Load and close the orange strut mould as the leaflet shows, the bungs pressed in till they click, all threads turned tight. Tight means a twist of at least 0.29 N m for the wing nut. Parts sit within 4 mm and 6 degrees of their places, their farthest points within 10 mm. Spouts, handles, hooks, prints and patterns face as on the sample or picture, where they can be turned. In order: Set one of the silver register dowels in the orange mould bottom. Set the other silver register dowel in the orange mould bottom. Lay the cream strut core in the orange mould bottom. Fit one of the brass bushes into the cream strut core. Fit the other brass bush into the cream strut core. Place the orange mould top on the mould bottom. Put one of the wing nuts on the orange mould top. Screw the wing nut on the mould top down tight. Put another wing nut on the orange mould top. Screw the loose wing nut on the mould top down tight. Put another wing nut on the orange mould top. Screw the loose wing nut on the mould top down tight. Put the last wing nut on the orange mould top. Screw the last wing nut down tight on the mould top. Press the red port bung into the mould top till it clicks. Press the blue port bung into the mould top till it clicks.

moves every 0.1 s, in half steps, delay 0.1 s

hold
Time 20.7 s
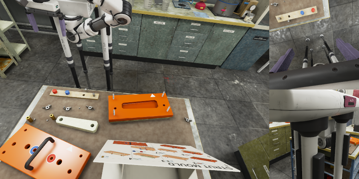C549 R410579398494600493400494503110e488561430

Re501506489
Re500518473
hold
Re499510484
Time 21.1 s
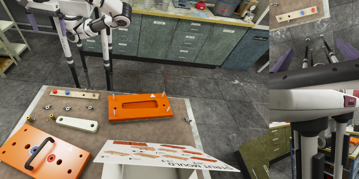C549 R410579398494600493400494503110e488563428

hold
hold
hold
hold
B500502500
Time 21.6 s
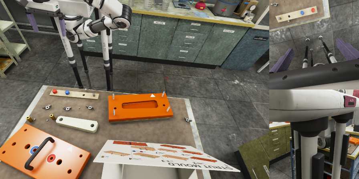C549 R410579398494600493400494503110e488564426

B499505500
B498510499
B497515499
B496520499
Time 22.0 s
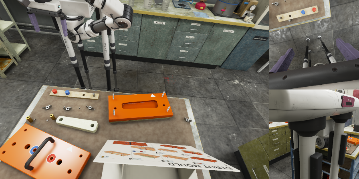C549 R412579398494600493400494503110e490564426

B495524499
B495528498
B494531497
B494535497
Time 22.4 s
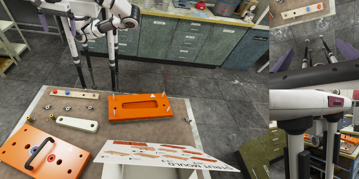C549 R421579400494600493400494503110e499564427

B493538497
B493541498
B492543497
B491544497
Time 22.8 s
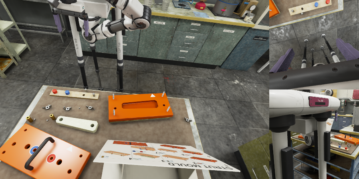C549 R436579403494600493400494504110e513564429

B491546497
B491547497
B491548497
B491548497
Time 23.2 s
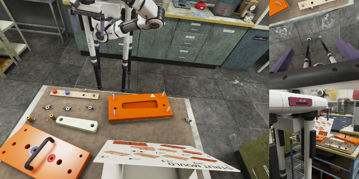C549 R454579407494600493400494505110e530564432

B491547497
B492546497
B492545497
B492544497
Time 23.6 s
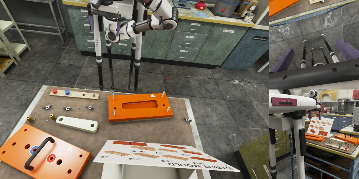C549 R472579410494600493400494506110e549564435

B492541497
B492538497
B493535497
B494532498
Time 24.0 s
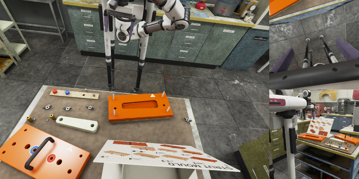C549 R487579413494600494400494507110e565564437

B495529498
B496525499
B496521498
B497516499
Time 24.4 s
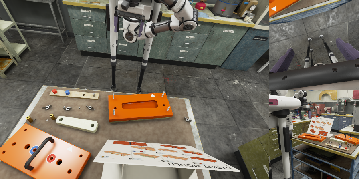C549 R498579414494600494400494507110e576564438

B497512499
B499507500
hold
hold
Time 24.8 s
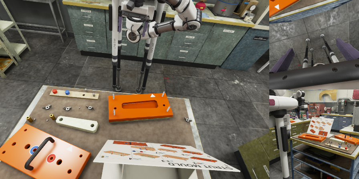C549 R502579415494600494400494507110e581564439

hold
hold
hold
hold
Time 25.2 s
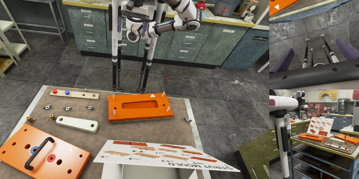C549 R502579415494600494400494507110e581564439

hold
R493514492498500499500
R483530480495502497500
R469540473493502496500
R458542468492504498460
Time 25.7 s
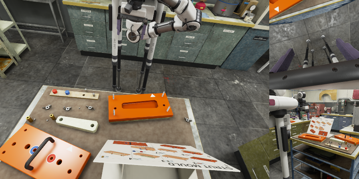C549 R500583412495600492400495508110e581564438

R444550461487506500460
R430560452482510500460
R422566446478512500500e462494446
R420568445475512501460e458518423
